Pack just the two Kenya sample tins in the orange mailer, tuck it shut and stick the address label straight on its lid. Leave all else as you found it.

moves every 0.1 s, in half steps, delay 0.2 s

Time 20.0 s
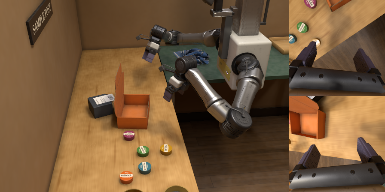C531 R498695677458584466480528594094e545692761 L529690563473595515567507574094e586687502

hold
R500498500 L500498500
R500490500e500490500 L500490500e500490500
R500478500e500478500 L500480500e500478500
R500468500e500468500 L500468500e500468500
R500462500e500462500 L500460500e498462500
R500452500e498456498 L500452500e496458501
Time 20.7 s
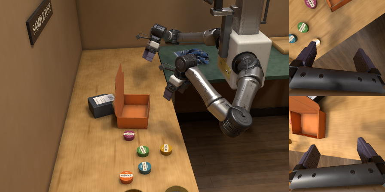C531 R498692677458584466480528594094e544688761 L529687563473595515567507574094e586683502

R500450500e498454498 L500450500e496456501
R500452500e498454500 L500454500e498456502
R500462500e500460500 L500462500e500460500
R500462500e500462500 L500462500e500462500
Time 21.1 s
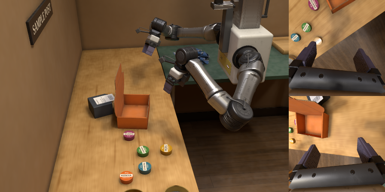C531 R498682677458584466480528594094e544679761 L529676563473595515567507574094e586673502

R500462500e500462500 L500462500e500462500
R500462500e500462500 L500462500e500462500
R500464500e500464500 L500464500e500462500
R500464500e500464500 L500464500e500464500
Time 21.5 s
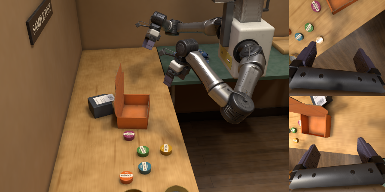C531 R498673677458584466480528594094e544670761 L529668563473595515567507574094e585665502

R500464500e500464500 L500464500e500464500
R500466500e502464500 L500466500e502464500
R500460500e500460500 L500458500e500458500
R500460500e500460500 L500460500e500460500
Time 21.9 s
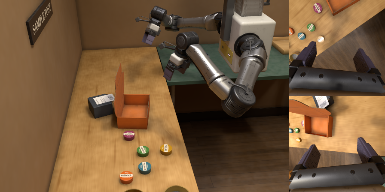C531 R498665677458584466480528594094e544663761 L529660563473595515567507574094e586657502

R500460500e500460500 L498460500e500462500
R500460500e500460500 L500462500e500460500
R500462500e500462500 L500462500e500460500
R500464500e500464500 L500462500e500462500
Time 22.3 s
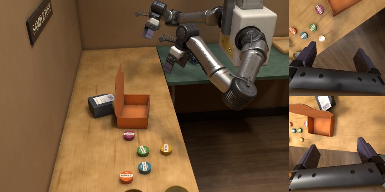C531 R498657677458584466480528594094e544654761 L529652563473595515567507574094e585649502

R500462500e500462500 L500462500e500462500
R500462500e500462500 L500464500e502462500
R500460500e500460500 L500460500e500460500
R500460500e500460500 L500460500e500460500
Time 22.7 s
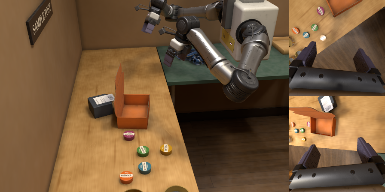C531 R498649677458584466480528594094e544646761 L529644563473595515567507574094e586640502

R500462500e500460500 L500462500e500462500
R500468500e502464500 L500468500e502464498
R500476500e504470503 L500476500e506466499
R500486500 L500486500
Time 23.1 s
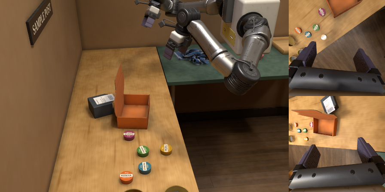C531 R498640677458584466480528594094e544638761 L529635563473595515567507574094e586632502

hold
hold
B503500503
B513500514
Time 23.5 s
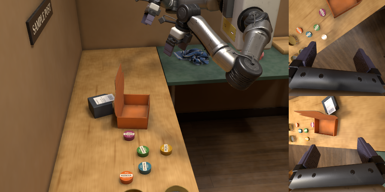C531 R498638677458584466480528594094e545635761 L529633563473595515567507574094e586630502

B527500529
B541499544
B552498554
B558496561
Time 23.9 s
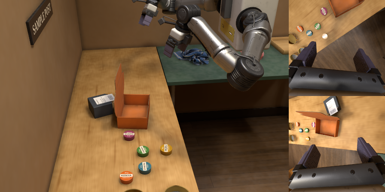C531 R490638669460584463475528592094e526635753 L527633557472595513562507578094e587630498

B559493562
B554491558
B545491549
B533492537
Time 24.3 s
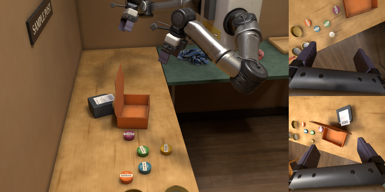C531 R463638643467584457459528587094e483635733 L519633540470595508547507588094e589630493

B518494521
hold
hold
hold
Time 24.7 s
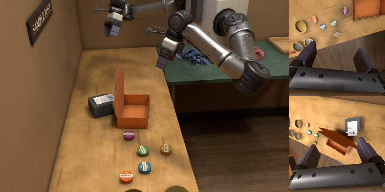C531 R450638629471584454451528582094e467635723 L516633532470595505539507592094e591630492

hold
hold
hold
hold
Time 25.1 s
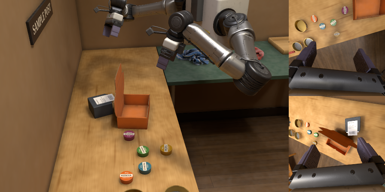C531 R451638629471584454451528582094e468635724 L517633532470595505539507592094e591630492

L500500500
hold
hold
L483540477500488500489
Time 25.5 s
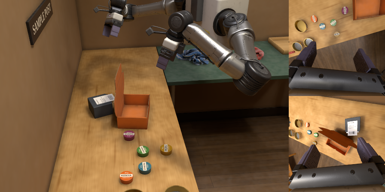C531 R451638629471584454451528582094e468635724 L517633532470595505539507592094e591630492

L464578456500478500500
L459598449498474499500
L459596449497474501500
L457596448498474504500
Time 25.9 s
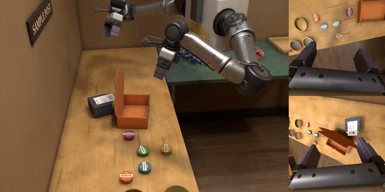C531 R451638630471584454451528582094e468635724 L511646525470595502527507596093e593634493

L457598448499474506500
L459598449498474508500
L458598451498474508500
L457598453499474511500
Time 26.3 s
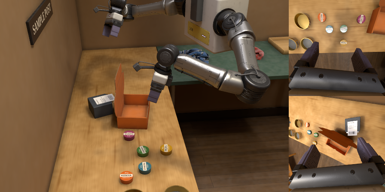C531 R451638629471584454451528582094e468635724 L502667514467594495509508599083e593642495

L457598453501476512500
L457598453500476513500
L459598454499476515500
L458600455499476515500
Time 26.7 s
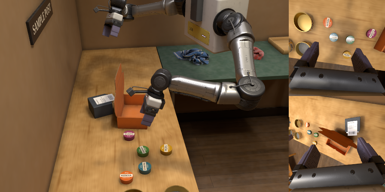C531 R451638629471584454451528582094e468635724 L493687504461592489490508599083e591651498

L458600455501478516500
L457600457501478519500
L458600455501478519500
L457600457501480519500
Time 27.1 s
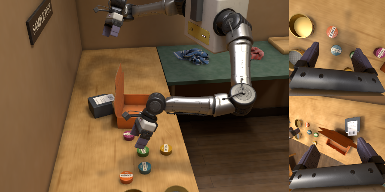C531 R451638629471584454451528582094e468635724 L484709494453587482473505596083e587662504

L460592461501482519500
L476558476500488513500
L493522492
hold
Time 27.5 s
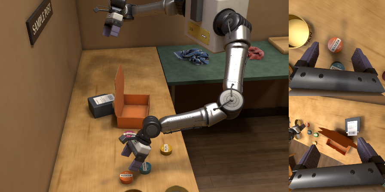C531 R451638630471584454451528582094e468635724 L476727487446581477461500592083e580671511

L499498497500500500500
hold
hold
L490530497
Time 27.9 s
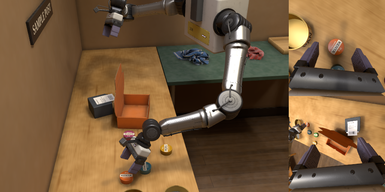C531 R451638629471584454451528582094e468635724 L476727487446581477461500592083e579671512

L479560496
L479566498
L484554496
L488546494
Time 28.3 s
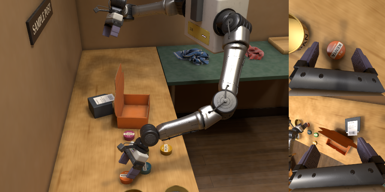C531 R451638630471584454451528582094e468635724 L473736486446581477461500592083e573674516

L489538494
L492522498
L498508499
hold
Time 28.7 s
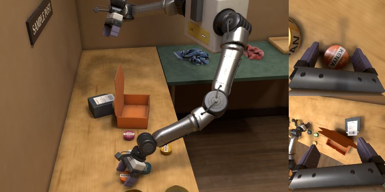C531 R451638630471584454451528582094e468635724 L470744485446581477461500592083e567675520

L501500498500500500464
hold
hold
hold
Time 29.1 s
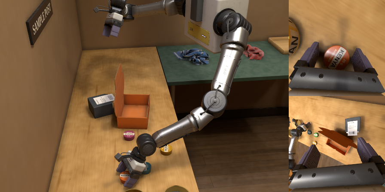C531 R451638629471584454451528582094e468635724 L471744485446581477461500592083e567675520

hold
hold
hold
hold
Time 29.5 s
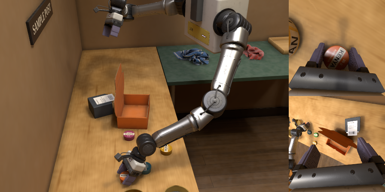C531 R451638629471584454451528582094e468635724 L470744485446581477461500592056e567675520

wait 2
L509470505
L516442513500502500500
L521438529501508498500
L517448554502514496500
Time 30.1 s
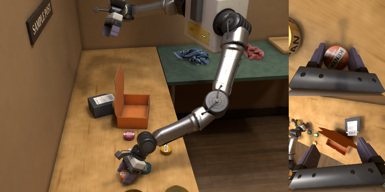C531 R451638630471584454451528582094e468635724 L472738486446581477461500592056e572674517

L508460588500522496500
L505470611499530493500
L506476623502536492500e512494490
L506478627502536492500e505494496
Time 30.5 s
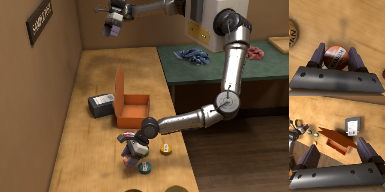C531 R451638629471584454451528582094e468635724 L475729503446583485476502597056e580673513

L506478627501536494500
L507482630502538496500
L507484630502538496500
L507484630502536496500
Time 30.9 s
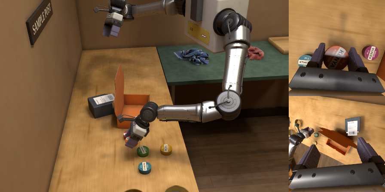C531 R451638629471584454451528582094e468635724 L476724530447585500503502600056e580673513

L505486629504536497500
L508490628503536499500
L508490628504536502500
L508490626504536502500
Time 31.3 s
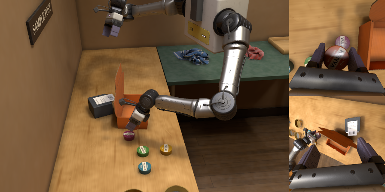C531 R451638629471584454451528582094e468635724 L478721557451586515529500596056e575676518

L510492627503536504500
L509494629503534504500e462516534
L509498629504534505500
L510498627503534506500
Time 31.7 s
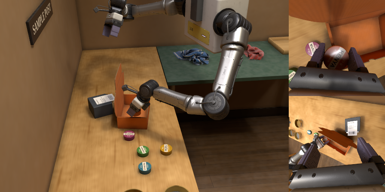C531 R451638629471584454451528582094e468635724 L480720585454584529553499585056e568680525

L511498625503534506500
L510498618503532506500
L507500573503520504500
L502500526502508501500
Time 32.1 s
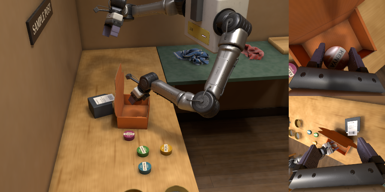C531 R451638630471584454451528582094e468635724 L482720611460581542572500569056e559684535

hold
hold
hold
hold
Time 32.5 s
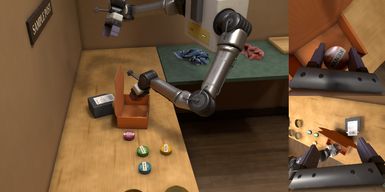C531 R451638629471584454451528582094e468635724 L482720615461581544575500567056e558685537

L492528507
L485556515
L482570522
L483568520
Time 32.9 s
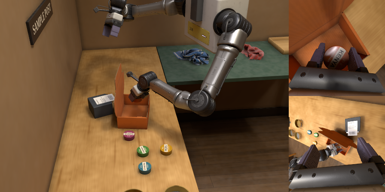C531 R451638629471584454451528582094e468635724 L481725616461581544575500567056e558686540

L485560515
L489550512
L491542509
L494534508500500500515
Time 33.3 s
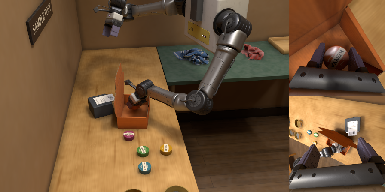C531 R451638629471584454451528582094e468635724 L477738620461581544575500567056e557690547

L495520504
hold
hold
L500498500
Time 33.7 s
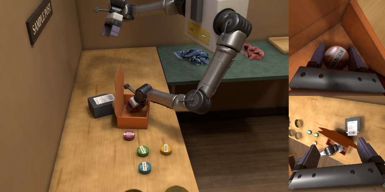C531 R451638629471584454451528582094e468635724 L476743621461581544575500567057e556691550

hold
hold
hold
L509466491
L516432482
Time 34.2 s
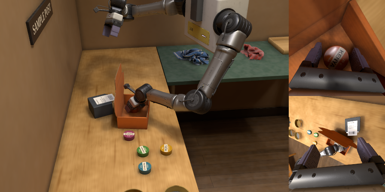C531 R451638629471584454451528582094e468635724 L476743621461581544575500567071e556691549

L519418476
L517422475
L517424468500498500500
L513430453498492499512
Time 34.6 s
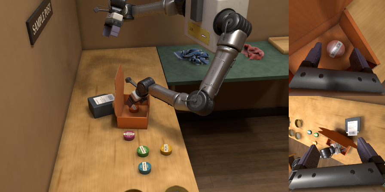C531 R451638629471584454451528582094e468635724 L480727617461581544574500567071e558687541

L505442426495486497500e513468446
L498458404493480496500e517466441
L491472392494476499500
L492486390496476500500
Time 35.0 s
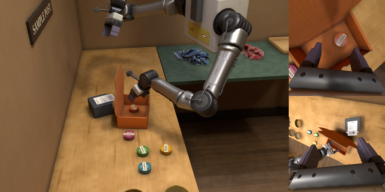C531 R451638630471584454451528582094e468635724 L481715602458583537568502574071e561681530

L490498393497478501500
L488512397499478502500
L487528400502478501500
L486542402504480502500
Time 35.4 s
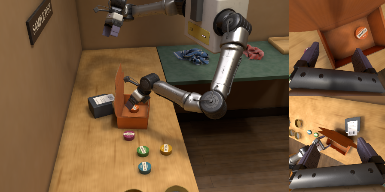C531 R451638629471584454451528582094e468635724 L479714579452583528554504584083e569677520

L486554407505482503500
L484558415507482504500
L491540448
L496514482502496501500
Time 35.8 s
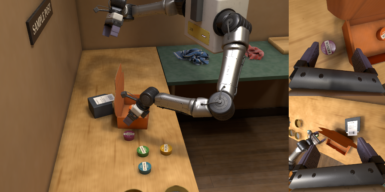C531 R451638629471584454451528582094e468635724 L476724559447581524542500591083e576676517

hold
hold
L502500501
hold
hold
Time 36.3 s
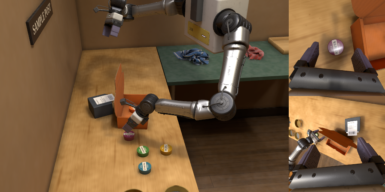C531 R451638629471584454451528582094e468635724 L476726557446581524540500592083e576677517

hold
L502500501
hold
hold
hold
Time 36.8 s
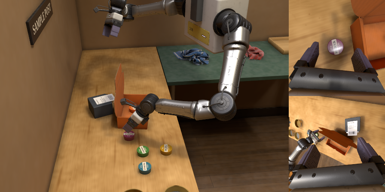C531 R451638629471584454451528582094e468635724 L476726557446581524540500592083e576677517

L488532505
L479560509
L479566514
L484554510
L487548504
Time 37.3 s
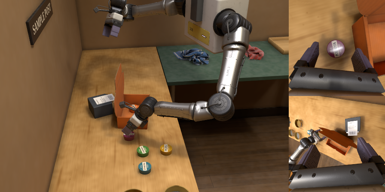C531 R451638630471584454451528582094e468635724 L473734558446581524540500592083e573680522

L489540503
L494522503
hold
L499500497
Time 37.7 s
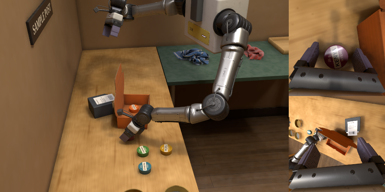C531 R451638630471584454451528582094e468635724 L470744560446581524540500592083e570683526

L498500499500500500464
L499500502
hold
hold
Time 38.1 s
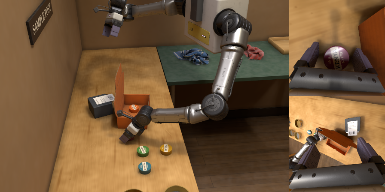C531 R451638629471584454451528582094e468635724 L470744559446581524540500592083e570683526

hold
hold
hold
hold
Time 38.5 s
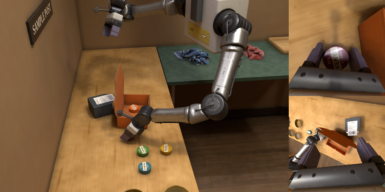C531 R451638629471584454451528582094e468635724 L470744560446581524540500592058e570683526

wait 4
L498500499
hold
hold
hold
L509470496
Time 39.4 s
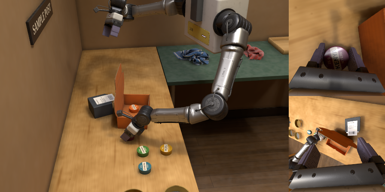C531 R451638629471584454451528582094e468635724 L470744559446581524540500592056e570683526

L516438495500502500500e519476465
L520422506500506500500e513470462
L516422529500514500500
L510422566499522497500
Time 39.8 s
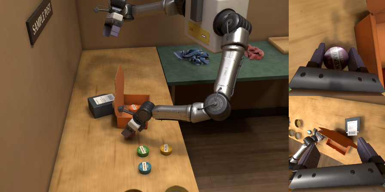C531 R451638629471584454451528582094e468635724 L473734559446581524542500591056e573679521

L505426593499530497500
L504446613500536500500
L504468622500538500500
L506494627502536501500
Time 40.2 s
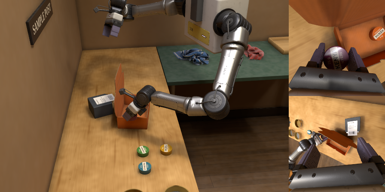C531 R451638629471584454451528582094e468635724 L475719577453581534559501580056e567676521

L505512620502532501500
L504514574502520501500
L502504526
hold
